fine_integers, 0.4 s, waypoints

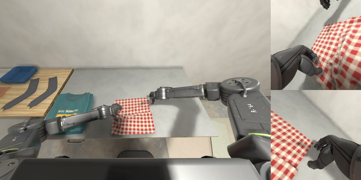R 503 -128 911, -15 6 -99, 99 9 -14, 45, tips 13 10 104, 18 69 105, 4 68 105, -11 68 102, -23 70 92. L 433 132 856, 0 -2 -100, -92 39 -1, 24, tips 13 -21 105, 18 -58 105, 3 -57 105, -10 -58 102, -23 -60 92. Base. Head 0 52. Camera 129 0 1530, 61 0 -79, 0 -100 0
50343,-12826,91097,-20146,-22056,798,4532,1277,1030,10399,1774,6850,10542,365,6794,10515,-1064,6850,10235,-2287,6991,9200,43260,13154,85620,17269,-26152,223,2414,1263,-2087,10474,1759,-5781,10527,315,-5740,10539,-1027,-5796,10223,-2281,-6015,9174,0,0,0,-3,9063

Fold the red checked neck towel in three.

50272,-12840,91067,-20181,-22002,807,4604,1284,1039,10401,1778,6845,10545,330,6899,10493,-1095,6921,10227,-2276,6990,9201,42776,12092,83696,19878,-24291,65,2403,1274,-2129,10475,1761,-5780,10574,314,-5771,10543,-1028,-5790,10226,-2278,-6000,9173,15,-39,2,-8,9059
